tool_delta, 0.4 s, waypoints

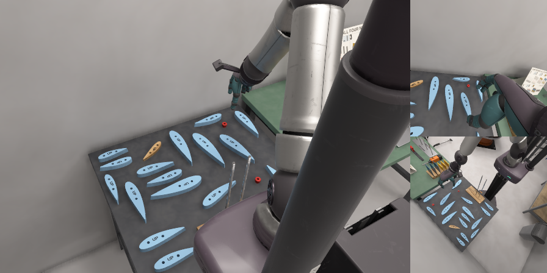R 125 711 894, -14 99 0, 4 1 100, 65, tips 15 7 124, 24 87 125, 6 87 125, -10 41 66, -22 39 60. Base. Camera 1041, 3 71 71, 100 -4 0

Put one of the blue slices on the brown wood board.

R524541640488513559500t500499500i500500500m500500500r500500500l500500500 B500500500
